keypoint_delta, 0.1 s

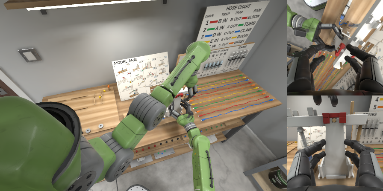R 203 630 481, -28 0 96, 96 0 28, 44, tips 19 -30 146, 18 30 146, -18 35 146, -18 -34 146. L 208 518 469, -1 100 4, -68 -4 73, 56, tips 18 36 147, 18 -35 147, -18 -35 147, -18 36 147. Base. Head 29 49. Camera 776, 0 75 66, 100 0 0

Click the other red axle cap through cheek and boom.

R500500500514501504486501496t500515496i498479494m498474493r498524494 L500503498483499493515500517t500500500i500499500m500499500r500502500 B500500500 E501500
